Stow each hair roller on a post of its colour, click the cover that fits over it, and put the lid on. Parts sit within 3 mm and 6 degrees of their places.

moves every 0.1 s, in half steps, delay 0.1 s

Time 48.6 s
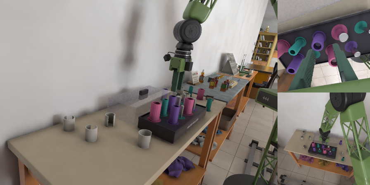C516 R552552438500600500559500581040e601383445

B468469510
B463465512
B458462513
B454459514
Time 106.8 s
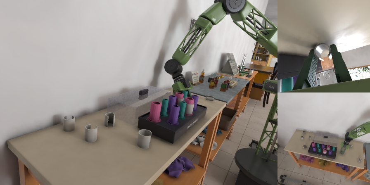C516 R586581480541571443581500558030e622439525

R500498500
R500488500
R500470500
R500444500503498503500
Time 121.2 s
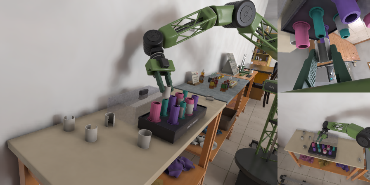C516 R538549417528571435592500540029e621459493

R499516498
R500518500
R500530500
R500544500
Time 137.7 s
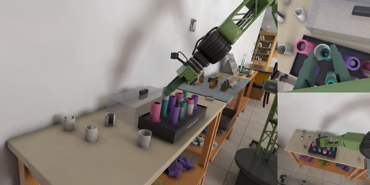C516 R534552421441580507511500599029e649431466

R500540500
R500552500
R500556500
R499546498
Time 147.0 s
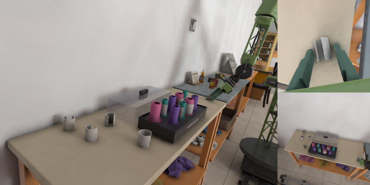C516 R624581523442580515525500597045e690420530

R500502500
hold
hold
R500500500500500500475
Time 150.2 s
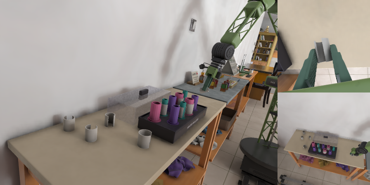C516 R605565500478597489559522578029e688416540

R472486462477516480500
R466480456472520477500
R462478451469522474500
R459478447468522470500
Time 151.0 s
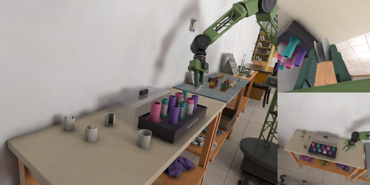C516 R589554479505586450587520544029e674433545

R456474450468524470500
R456474449466524470500
R454476451469522474500
R454478451472520477500
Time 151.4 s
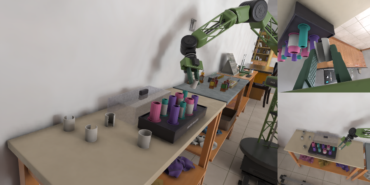C516 R579549468512571430597508525029e666447546

R452482452477516480500
R456494457485512486500
R463504465491508492500
R479510477
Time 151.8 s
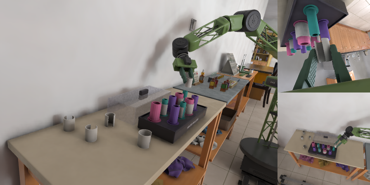C516 R569546459512560421599500516029e661461544

R489514491
R498508499
hold
hold
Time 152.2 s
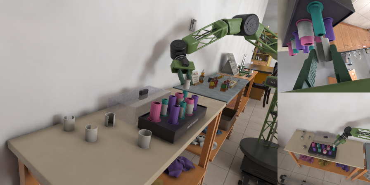C516 R568548458512560421599500515029e660464544

R500506500
R500514500
R499516498
R500518500
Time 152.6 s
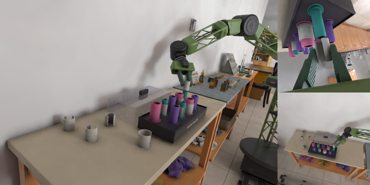C516 R568550458512560421599500515029e659465543

R500530500
R500542500
R500554500
R500556500
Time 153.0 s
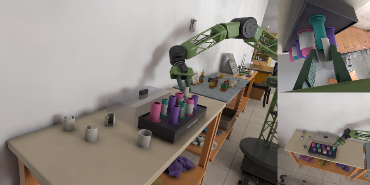C516 R568559458512560421599500515029e658470543

R500546500
R500528500
R500524500
R500526500
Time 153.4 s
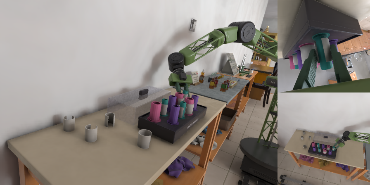C516 R568566457512560421599500515029e657475542

R500524500
R500528500
hold
hold
R500516500
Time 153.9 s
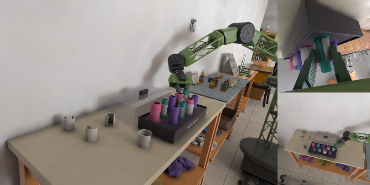C516 R568566457512559420599501515029e656476542

R500506500
R500504500
hold
hold
R500500500500500500500
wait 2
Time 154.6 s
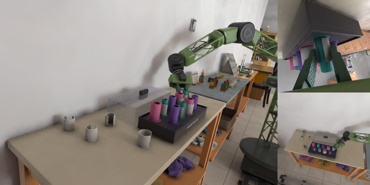C516 R568566457512559420599500515029e657475542

hold
R500500500500500500522
hold
hold
hold
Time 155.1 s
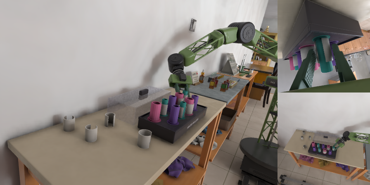C516 R568567457512559420599500515050e657475542

hold
hold
R500496500
R498486501
R498464501
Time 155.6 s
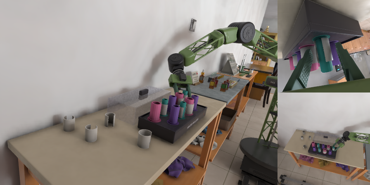C516 R568566457512559420599500515052e657474542

R500436500
R504424505506498500500
R508440521518494505500
R510466533530492510500
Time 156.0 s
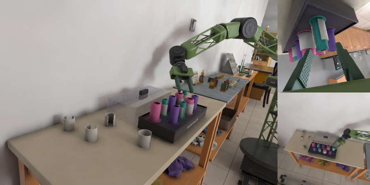C516 R568553459512562423599500516052e660464543

R510484535536490510500
R510498535539488511500
R510504535539488513500
R510500535539488513500
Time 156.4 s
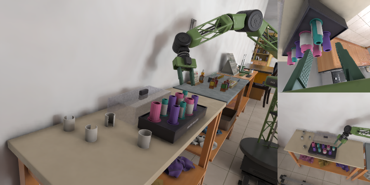C516 R570550466512581443597503524052e664455540

R508500535541488511500
R507502538541488511500
R509502537539488513500
R508502535537488512500
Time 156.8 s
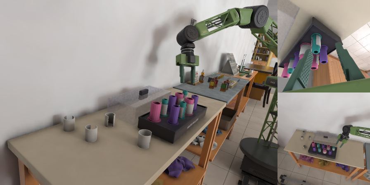C516 R572549474508595470594503534052e668450535

R507500531534488511500
R506504527530490510500
R508502527525494507500
R505506525518496505500
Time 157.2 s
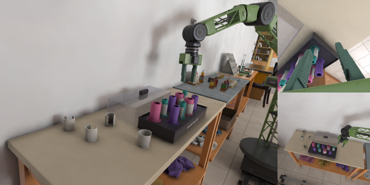C516 R574549481502600493591501542052e672447531

R505512517
R505512509504498501500
hold
R502502499500500500500
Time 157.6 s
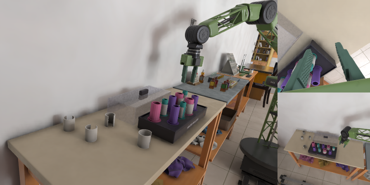C516 R575551484500600500590500543052e672447531

hold
hold
B501500500
B504502500
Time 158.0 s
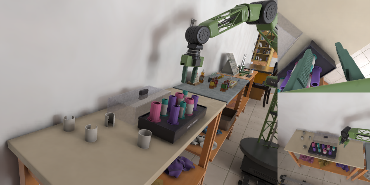C516 R575551484500600500590500543052e672446531

B510506499
B516510499
B521514498
B526517498
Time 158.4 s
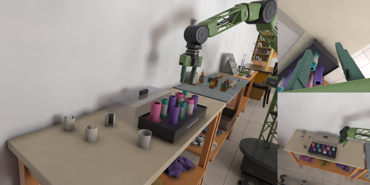C516 R571551480500600500590500543052e668446526

B532521498
B536524497
B541526497
B544529496
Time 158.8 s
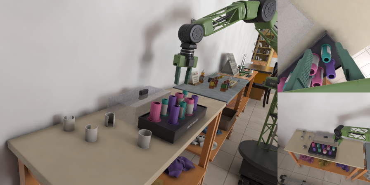C516 R560551468500600500591500542052e656446512

B548532496
B551533496
B553536496
B555538496
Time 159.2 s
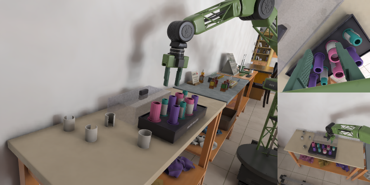C516 R543552451500600500591500541052e639446493

B558539496
B559540495
B559540495
B559541495
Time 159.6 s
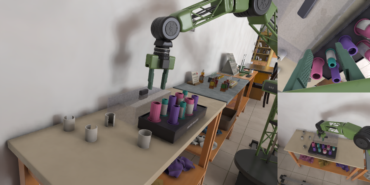C516 R523551430500600500592500540052e619446470

B558541495
B557540496
B555539496
B553538495
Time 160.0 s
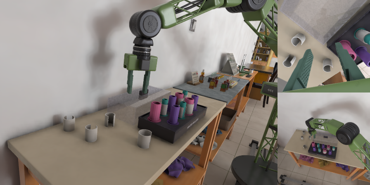C516 R503551408500600500592500539052e600446447

B551537496
B548535496
B545532496
B541530497
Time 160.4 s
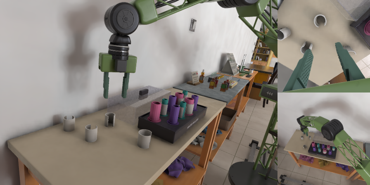C516 R485551390500600500593500537052e583446428

B536527497
B532524498
B527520498
B522516498
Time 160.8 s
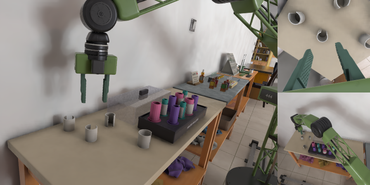C516 R473551376500600500593500537052e572446415

B517513498
B512509499
B506505500
hold
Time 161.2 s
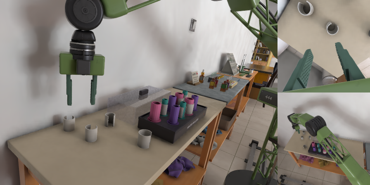C516 R467552371500600500593500536052e568447410

hold
hold
R500500500
hold
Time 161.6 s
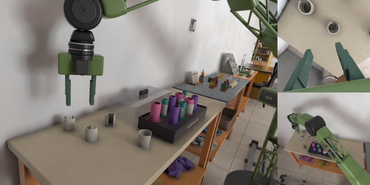C516 R468551371500600500593500536052e568446410

hold
R506510507500502500500
R511524516500506500500
R518546526500516500500
R524564531500526500500
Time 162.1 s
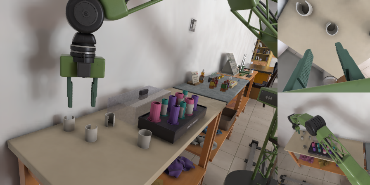C516 R469555373500600500594500533052e568445411

R523564529500526500500
R517554522500522500500
R511538516500512500500
R507524508500504500500
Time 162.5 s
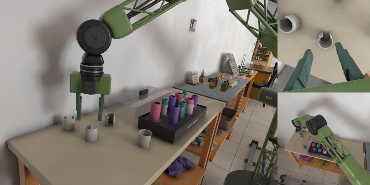C516 R474568378500600500599500515052e567446413

R503512503
hold
hold
hold
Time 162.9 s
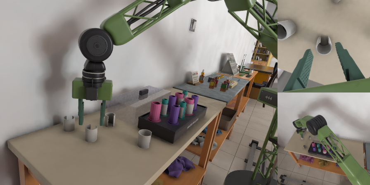C516 R474571379500600500599500515052e567447413

R500512500
R500524500
R500536500
R500538500
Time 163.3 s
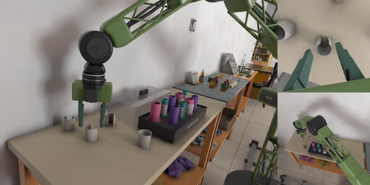C516 R474574379500600500599500515052e566449412

R500530500
R500518500
hold
hold
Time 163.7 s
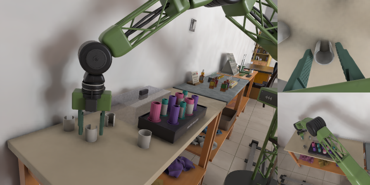C516 R474580379500600500599500515052e564452412

hold
R500500500500500500476
hold
hold
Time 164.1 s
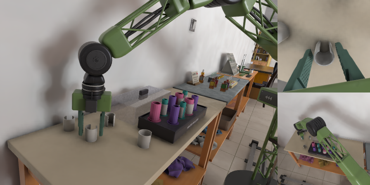C516 R474580379500600500599500515042e564452412

hold
hold
hold
R500498500
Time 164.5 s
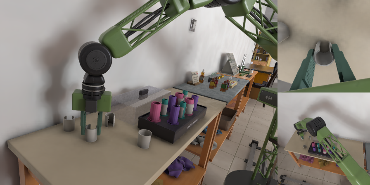C516 R474580379500600500599500515036e564452412

R500486500
R500470500
R500442500
R502418501
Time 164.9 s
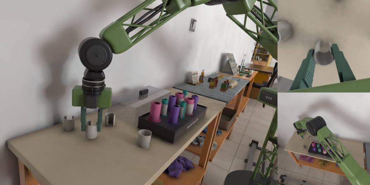C516 R474573379500600500599500515036e566448413

R521400515
R540398530
R565416550
R582446565
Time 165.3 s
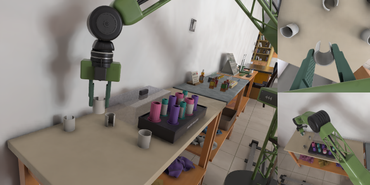C516 R483552385499600499599501515036e576428418

R593472575
R598486577
R600494577
R602496576
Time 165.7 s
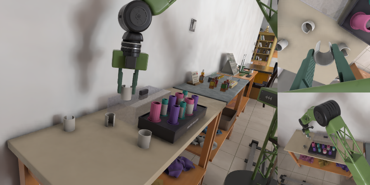C516 R504548401499600499599501515036e587408427

R600496579
R600496579
R600496577
R597496574
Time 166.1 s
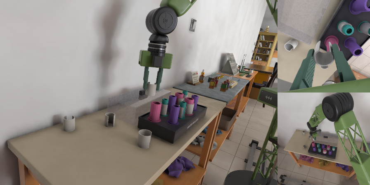C516 R526547418499600499599501515036e598395437

R587500568
R576504559
R560508547
R546510536
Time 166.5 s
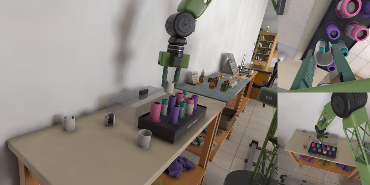C516 R543548431499600499599501515036e604387444

R528514523
R514514511
R505508503
hold
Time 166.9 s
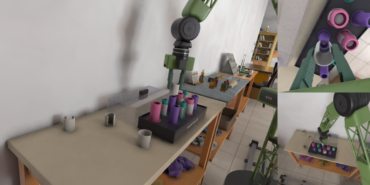C516 R547550434500600500599500515036e604387445

hold
R500502500
hold
R498506501
R498510501
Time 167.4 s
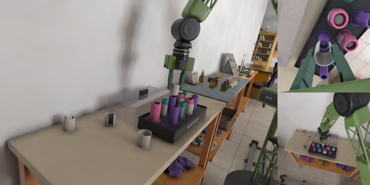C516 R547550434500600500599500515036e604387445

R498516501
R500520500
R500530500
R500540500
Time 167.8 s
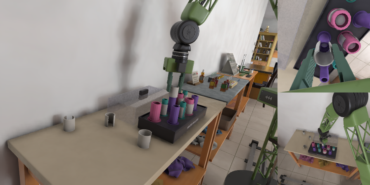C516 R547554434500600500599500515036e601390445

R500552500
R500558500
R500544500
R500528500
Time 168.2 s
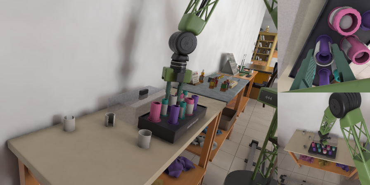C516 R547566434500600500599500515036e593397443

R500520500
R500524500
R500524500
R500528500
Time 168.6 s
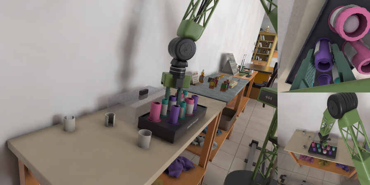C516 R547568434500600500599500515036e592399443

hold
R500526500
R500518500
R500508500
R500506500
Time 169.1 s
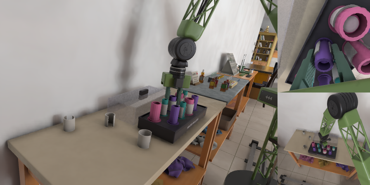C516 R547568434500600500599500515036e592399443

hold
hold
R500500500
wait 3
R500500500500500500515
hold
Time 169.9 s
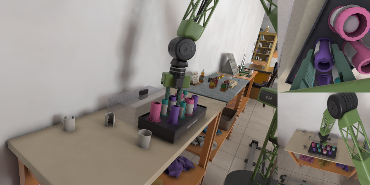C516 R547568434500600500599500515040e592399443

hold
hold
R500496500
R500486500
